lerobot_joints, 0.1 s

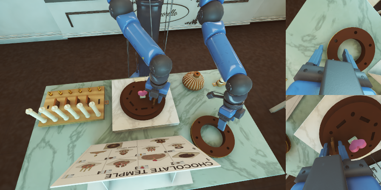R joints -31 25 63 0 -88 51, 507 45 69, -1 0 -100, -34 -94 0, 32. L joints 13 22 59 -10 -64 30, 604 371 39, 26 22 -94, 64 -77 0, 66. Torso joints 832. Base. Camera 846 -6 635, -53 -2 -85, -4 100 1
{"right_j1.pos": -31.3, "right_j2.pos": 24.8, "right_j3.pos": 62.8, "right_j4.pos": 0.3, "right_j5.pos": -88.0, "right_j6.pos": 51.3, "right_grip.pos": 34, "left_j1.pos": 12.9, "left_j2.pos": 21.9, "left_j3.pos": 59.4, "left_j4.pos": -10.0, "left_j5.pos": -63.7, "left_j6.pos": 29.9, "left_grip.pos": 70, "t1.pos": 832.2, "forward.pos": 0.0, "left.pos": 0.0, "turn_left.pos": 0.0}

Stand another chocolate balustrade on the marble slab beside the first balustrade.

{"right_j1.pos": -31.4, "right_j2.pos": 24.6, "right_j3.pos": 64.4, "right_j4.pos": 0.3, "right_j5.pos": -89.3, "right_j6.pos": 51.4, "right_grip.pos": 34, "left_j1.pos": 12.9, "left_j2.pos": 21.9, "left_j3.pos": 59.4, "left_j4.pos": -10.0, "left_j5.pos": -63.7, "left_j6.pos": 29.9, "left_grip.pos": 70, "t1.pos": 832.2, "forward.pos": -0.1, "left.pos": -0.1, "turn_left.pos": 0.0}
